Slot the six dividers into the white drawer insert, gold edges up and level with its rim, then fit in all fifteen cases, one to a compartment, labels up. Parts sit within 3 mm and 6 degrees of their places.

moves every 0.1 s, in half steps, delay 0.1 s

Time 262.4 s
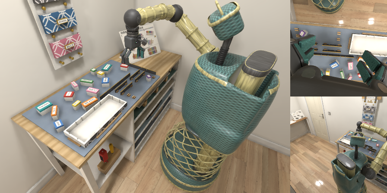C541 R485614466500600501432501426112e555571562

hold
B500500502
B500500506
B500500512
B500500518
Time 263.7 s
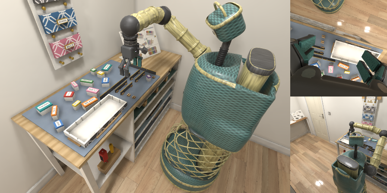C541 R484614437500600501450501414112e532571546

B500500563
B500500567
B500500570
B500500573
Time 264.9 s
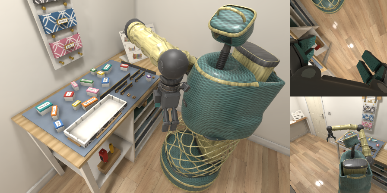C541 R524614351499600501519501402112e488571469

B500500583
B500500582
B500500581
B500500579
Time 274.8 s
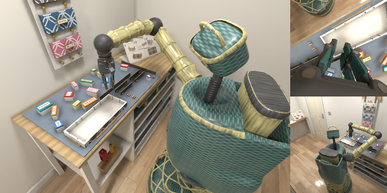C541 R452634434500600500403500477021e520587534

R494558612502534500500
R494558614502534500500
R496558615502532500500e564552550
R496558611502532502500e561554544
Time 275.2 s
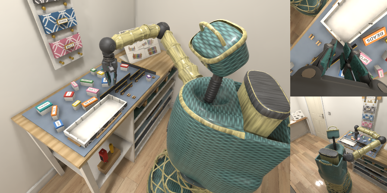C541 R451647460500600500400500503021e534597547

R495558608502532502500e557548537
R495554601500532500500e554544531
R494546585500534500500
R495540571502534500500
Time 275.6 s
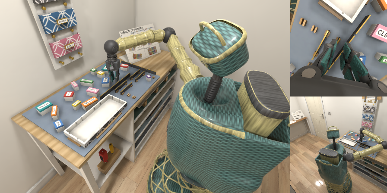C541 R451660484500600499404500527021e548608555

R497526552502530500500
R498516537502524502500
R498506521502514502500
R500502508500506500500
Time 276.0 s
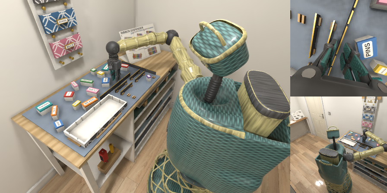C541 R450667497500600500413500549021e554613558

R498498500500502500500
hold
hold
hold
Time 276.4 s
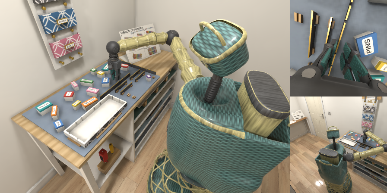C541 R450667498500600500414500551021e554613558

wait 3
R502498498
hold
R500500498
hold
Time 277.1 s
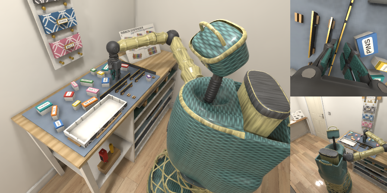C541 R450667498500600500414500551021e554613558

R500504498
R499520496
R499538494
R499546496
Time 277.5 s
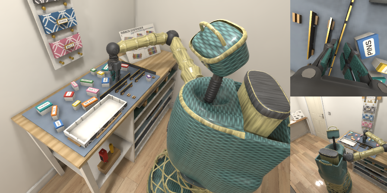C541 R450670497500600500414500551021e554613558

R499544496
R500530498
R500514498500500500480
R500506500
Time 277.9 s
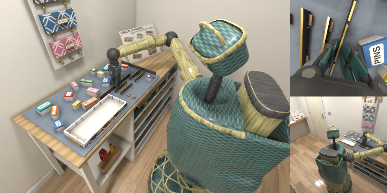C541 R450679497500600500414500551021e553616559

hold
hold
hold
hold
R500478498
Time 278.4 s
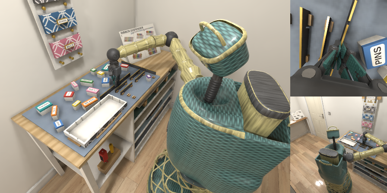C541 R450679497500600500414500551003e553616559

R500452498e502488498
R499434494e499484496
R497432484e490476492
R489450457e468474484
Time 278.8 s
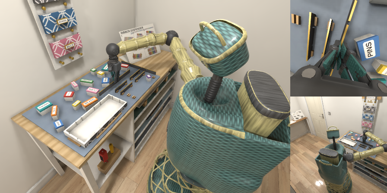C541 R450670497500600500414500551004e553614558

R479474431
R469492402
R464498381
R462500371
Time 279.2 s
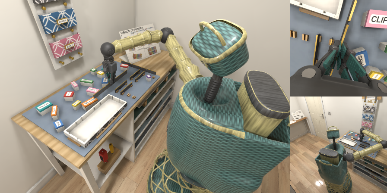C541 R444663479500600500414500551004e542607553

R462498371e399472442
R460500372
R460502374
R463500375
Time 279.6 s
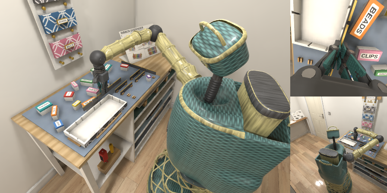C541 R435663451500600501414500551004e520599540

R464498381
R470502398e428490434
R475506415
R481516439
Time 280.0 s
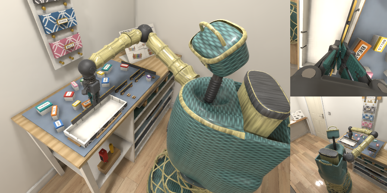C541 R428664427500600501414500551004e501594524

R487524460
R493520479
R496510493
hold
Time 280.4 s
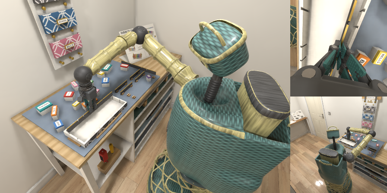C541 R425668419500600500414500551004e494595517

hold
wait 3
R502500502
hold
R500498500
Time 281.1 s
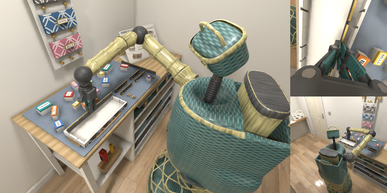C541 R425668419500600500414500551004e494595517

hold
hold
R502506500
R504512499
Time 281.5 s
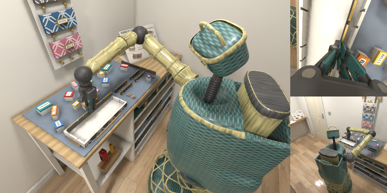C541 R425668419500600500414500551004e494595517

R502510500
hold
R500504500
R502510498
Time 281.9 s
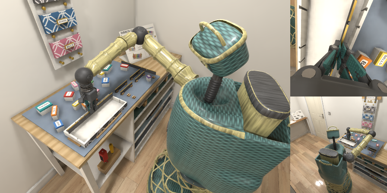C541 R426670419500600500414500551004e493595517

R500516498
R500520500
R500524500
R500526500
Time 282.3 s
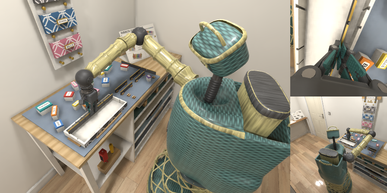C541 R426673419500600500414500551004e493597517

R500522500
R500514500
R500508500
hold
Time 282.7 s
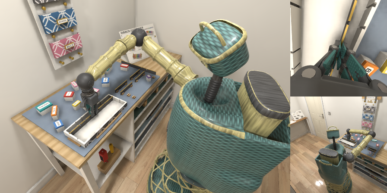C541 R426678419500600500414500551004e492599517

hold
R500500498500500500510
R500500498500500500508
R500498500
